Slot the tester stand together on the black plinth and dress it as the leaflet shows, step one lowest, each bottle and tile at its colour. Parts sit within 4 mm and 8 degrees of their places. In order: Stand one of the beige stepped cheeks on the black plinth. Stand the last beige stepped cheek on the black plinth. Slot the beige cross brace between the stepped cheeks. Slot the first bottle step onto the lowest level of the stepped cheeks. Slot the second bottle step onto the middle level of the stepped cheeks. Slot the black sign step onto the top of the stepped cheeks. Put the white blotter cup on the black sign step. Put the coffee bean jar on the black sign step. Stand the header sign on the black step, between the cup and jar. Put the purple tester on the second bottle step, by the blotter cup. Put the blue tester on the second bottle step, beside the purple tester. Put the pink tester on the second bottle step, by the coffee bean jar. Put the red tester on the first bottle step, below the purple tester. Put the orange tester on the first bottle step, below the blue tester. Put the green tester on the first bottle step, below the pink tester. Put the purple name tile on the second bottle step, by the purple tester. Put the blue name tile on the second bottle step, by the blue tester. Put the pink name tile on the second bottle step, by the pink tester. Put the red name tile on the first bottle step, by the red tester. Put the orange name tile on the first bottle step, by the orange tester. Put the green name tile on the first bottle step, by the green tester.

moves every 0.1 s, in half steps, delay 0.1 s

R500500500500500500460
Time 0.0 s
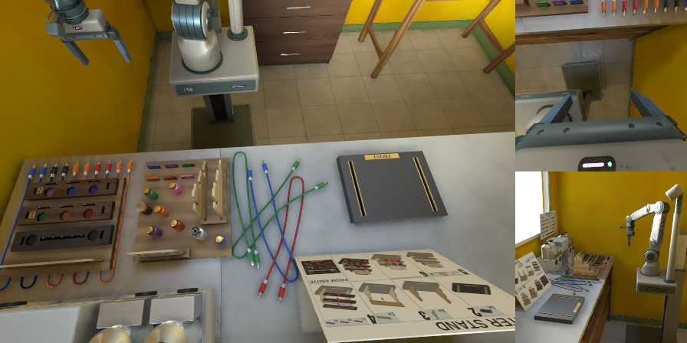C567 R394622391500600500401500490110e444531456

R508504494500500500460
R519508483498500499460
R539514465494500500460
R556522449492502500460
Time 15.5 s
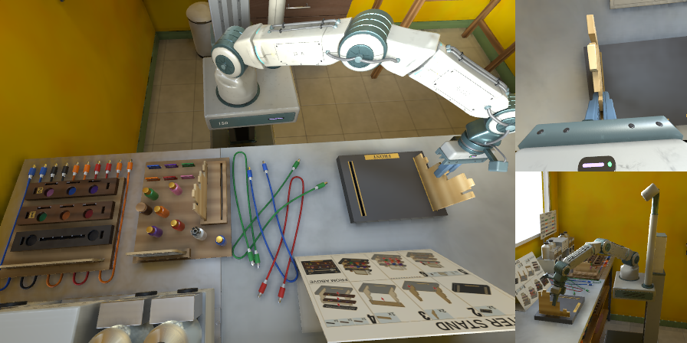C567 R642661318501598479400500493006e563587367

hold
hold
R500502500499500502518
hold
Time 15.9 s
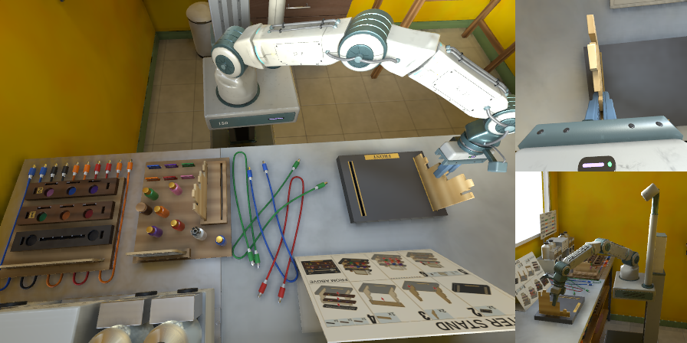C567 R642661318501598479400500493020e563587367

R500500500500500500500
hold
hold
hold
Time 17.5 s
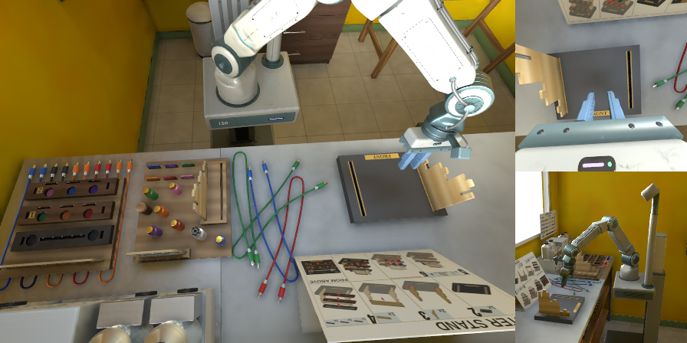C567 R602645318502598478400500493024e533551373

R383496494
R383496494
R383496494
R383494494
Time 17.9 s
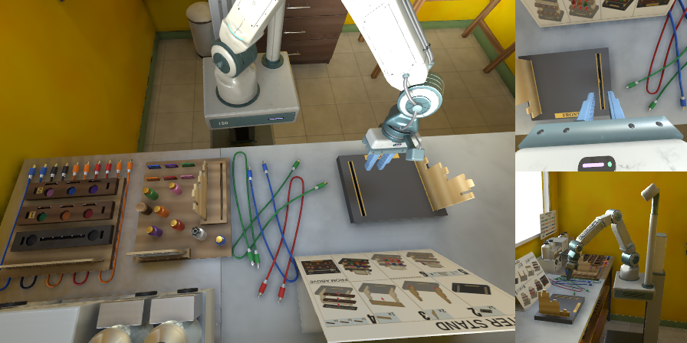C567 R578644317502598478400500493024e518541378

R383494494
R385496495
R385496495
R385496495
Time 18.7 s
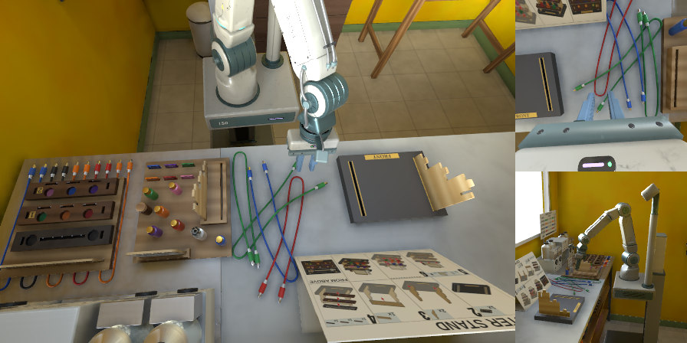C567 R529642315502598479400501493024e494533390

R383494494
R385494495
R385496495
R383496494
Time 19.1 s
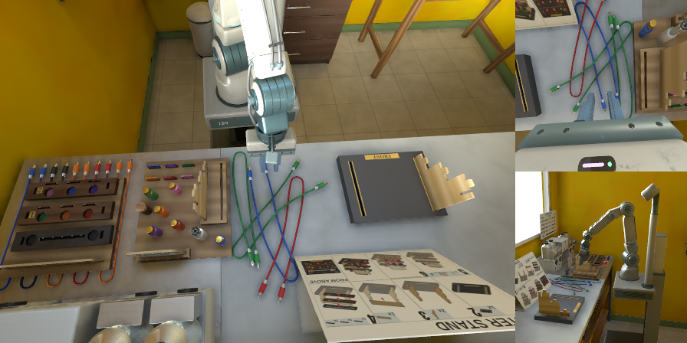C567 R505641313502598479400501493024e488531395

R383496494
R385496495
R385496495
R385496495
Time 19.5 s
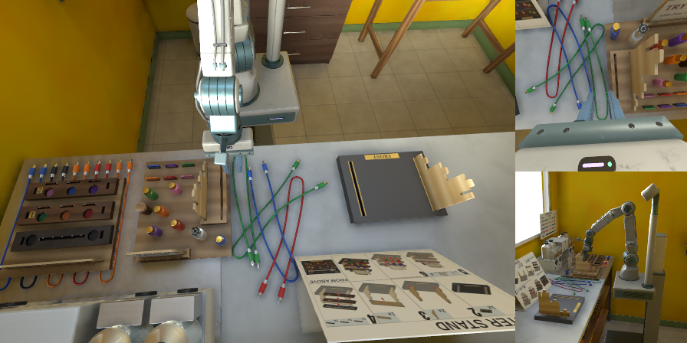C567 R481640312502598479400501493024e484531396

R395502495501500502500
R412508494
R443518494
R472526496
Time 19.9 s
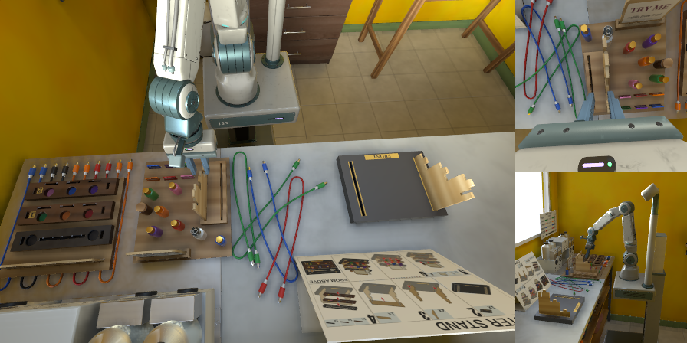C567 R463642311502598480400501493024e483532391

R492520498
hold
hold
R500500500
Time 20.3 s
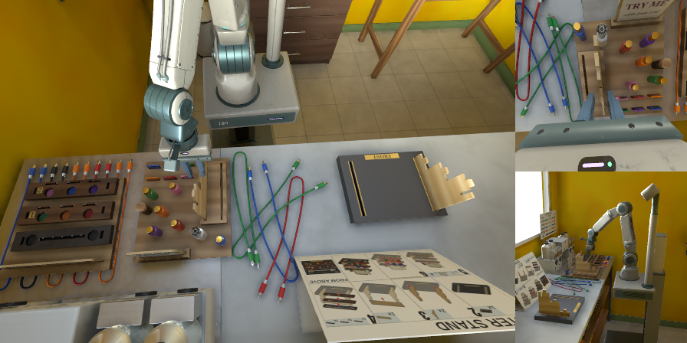C567 R462644311502598479400500493024e483532389

hold
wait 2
R501516498
R501534496
R500552494
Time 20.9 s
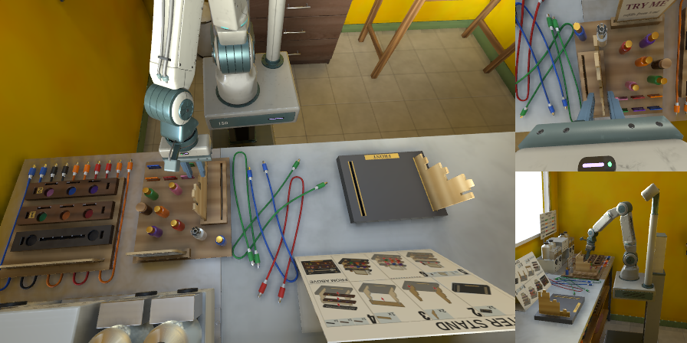C567 R462647311502598479400500493024e483533386

R500560494
R500552494
R501538496
R501520498
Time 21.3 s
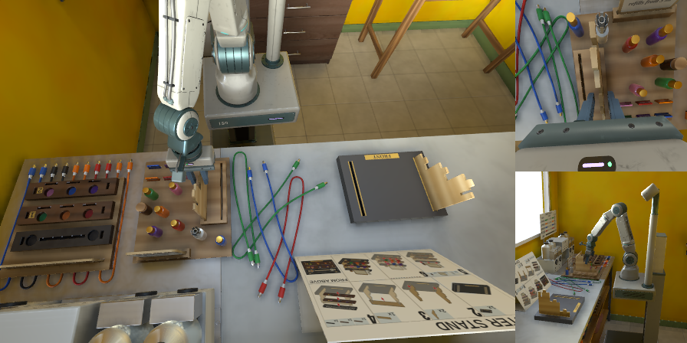C567 R462657309502598480400500493024e483535377

hold
hold
R500498500500500500476
hold
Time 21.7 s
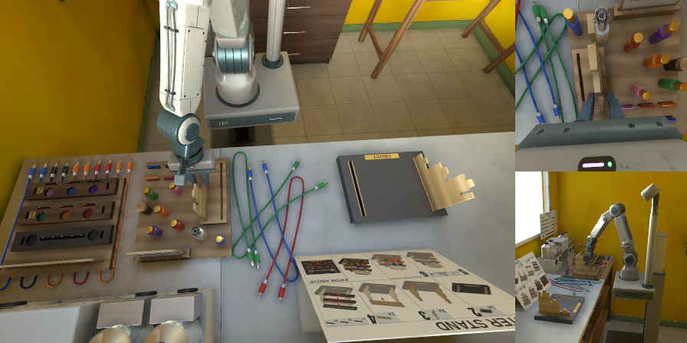C567 R462659309502598479400500493024e483536376

hold
hold
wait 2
R500482500
R502462501
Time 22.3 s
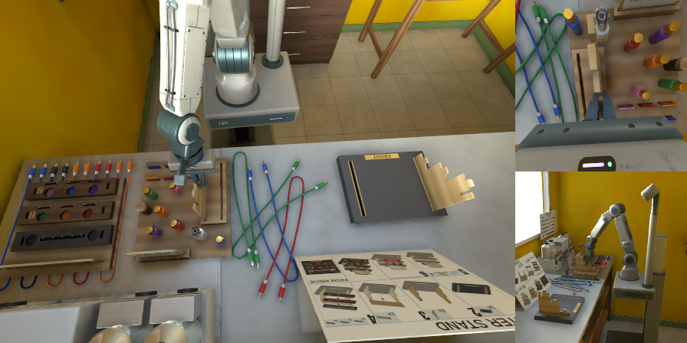C567 R462659309502598480400500493006e483535377

R510446501
R527446499
R560464494
R591486493498500499500
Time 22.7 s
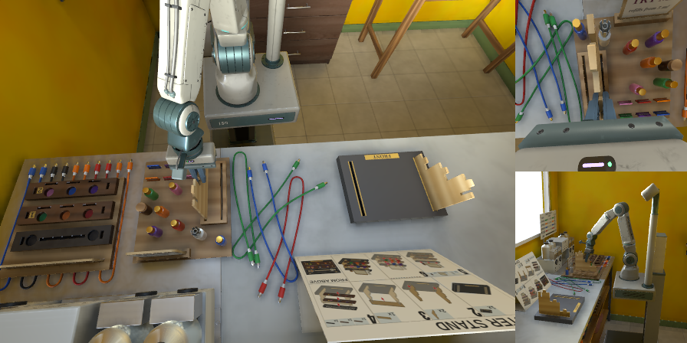C567 R466649309501598479400500493006e484533385

R610500494
R615502499
R614502501
R613500503
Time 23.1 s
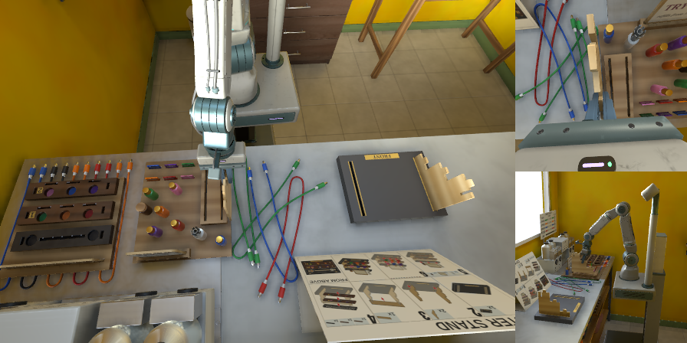C567 R489648308501598479400500493006e489533387

R615500503
R615500505499500498500
R615500503
R613498505
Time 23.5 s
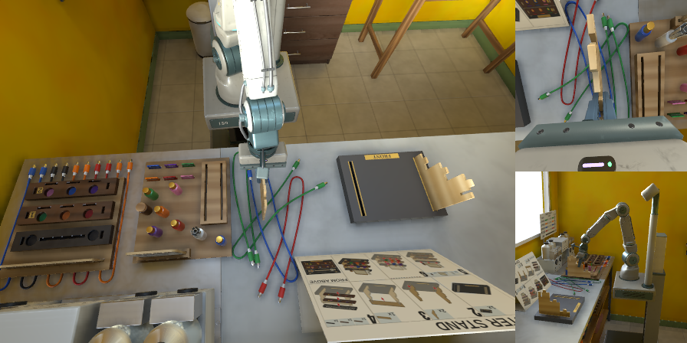C567 R512649309502598478400500493006e495533385

R613498505
R615498505498500499500e548510491
R614500507
R614498509
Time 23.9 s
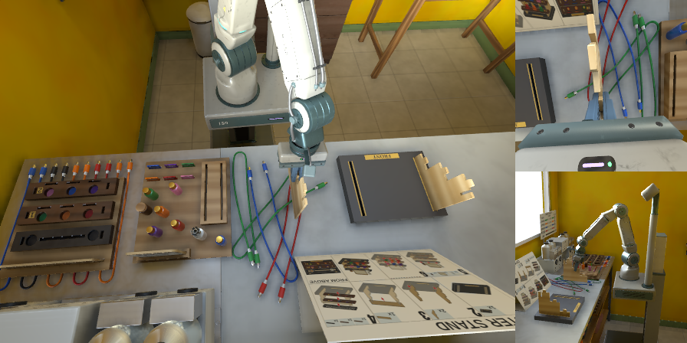C567 R536648310501598478400500493006e504536383

R612496509
R612496509
R613498511
R611498511498498499500
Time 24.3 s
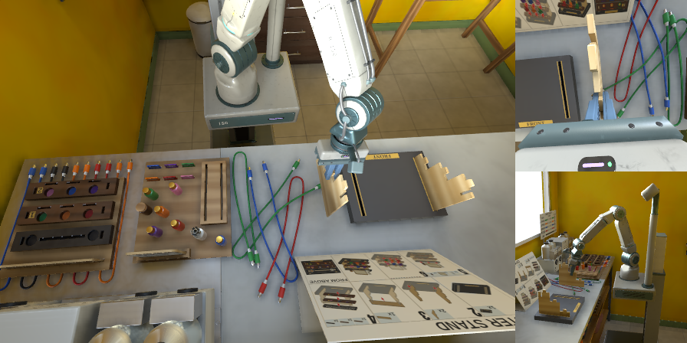C567 R560648312501598478400500493006e515540380

R603498510
R591498509498500499500
R567506506
R545514502
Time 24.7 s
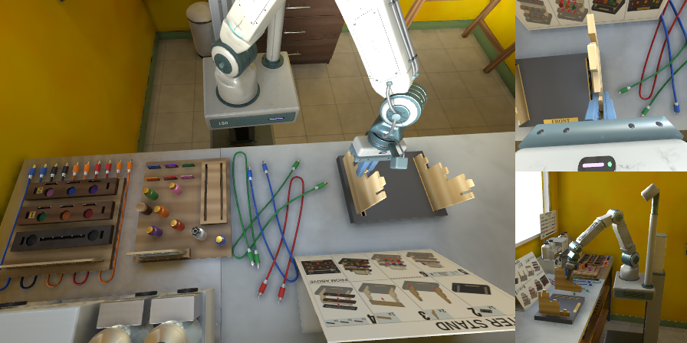C567 R580648314501597477400499493006e526545378

R523522500
R510524501
R501516502
hold
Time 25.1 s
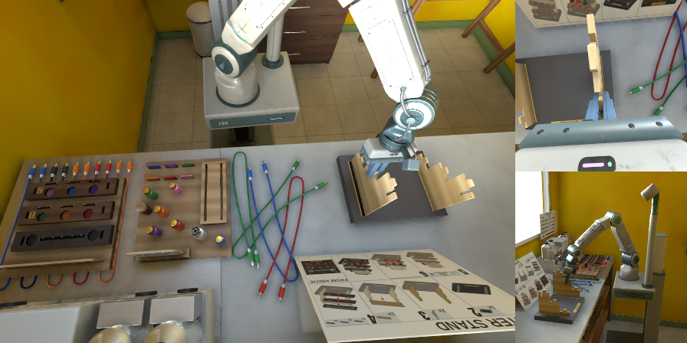C567 R585652314501597477400500493006e529547377

hold
hold
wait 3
R501506498
R501514498498500499500
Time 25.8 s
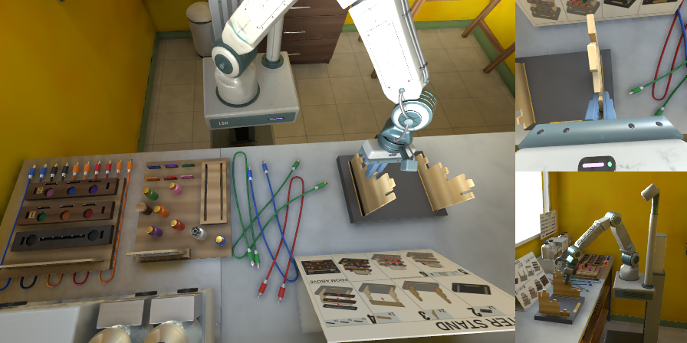C567 R585653314501597477400500493006e529547377

R500516500
R499512504
R498508506
R498506508
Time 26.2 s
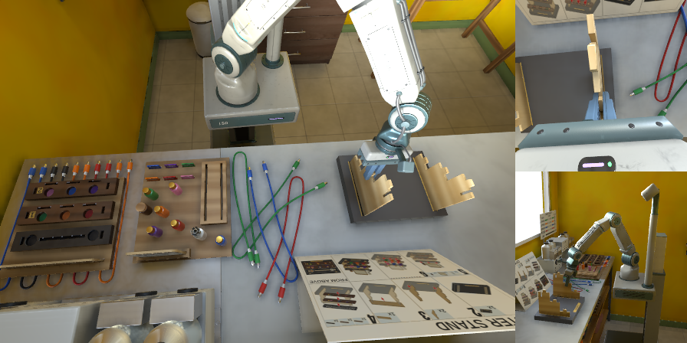C567 R585656315502597476400500493006e531548377

R499504504502500501500
R500502500
R501504498506500500500
R501506498
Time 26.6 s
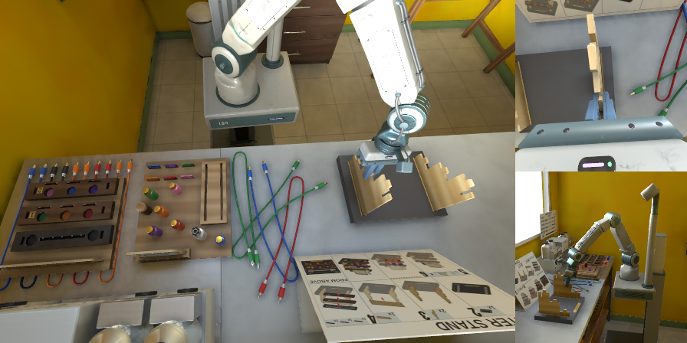C567 R585657315501597478400500493006e531548376

R499510498
R501514498502500501500
R501518498
R501520498
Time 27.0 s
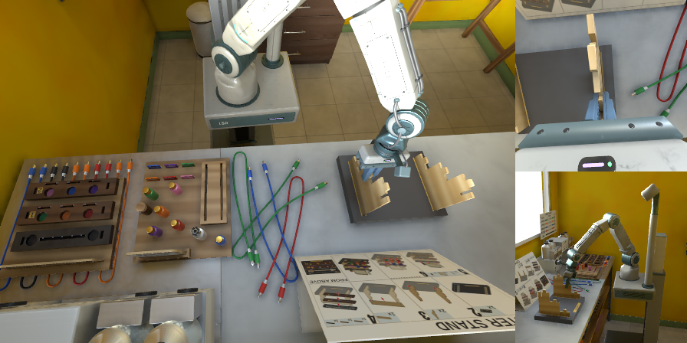C567 R585660314501598480400500493006e532550374

R500514500
hold
hold
R500504500500500500518
hold
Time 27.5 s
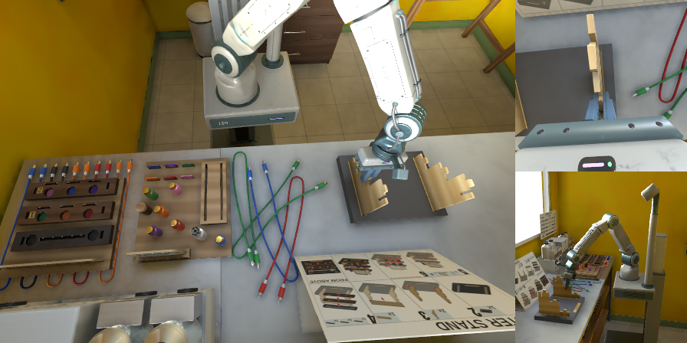C567 R585661314501598480400500493006e533550374

hold
hold
hold
hold
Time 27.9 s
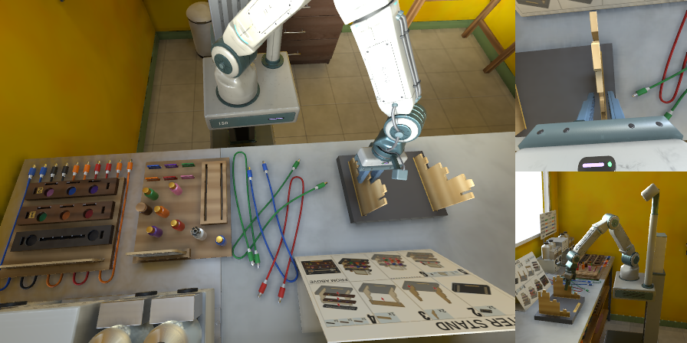C567 R585662314501598480400500493024e533550374

hold
R499484502
R499466504
R498442508
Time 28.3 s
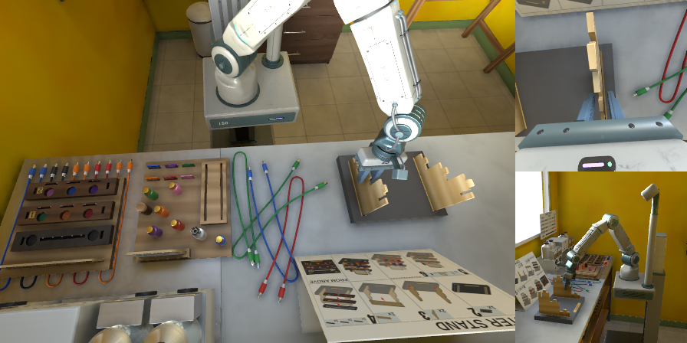C567 R585660314501598480400500493024e531549375

R498432514
R498442531
R497464549
R497484549
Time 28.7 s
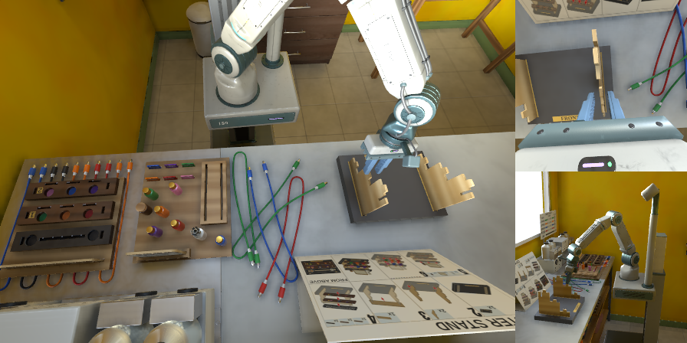C567 R584648319502598480400500493024e525544381

R495494538
R498500520
hold
hold
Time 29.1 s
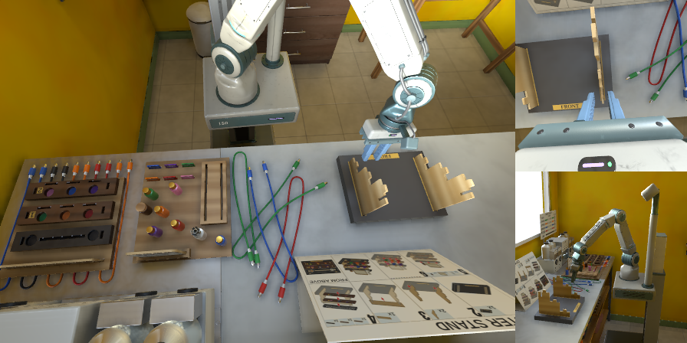C567 R584646326501598479400500493024e524542383

hold
B499500498
B498500491
B495500481
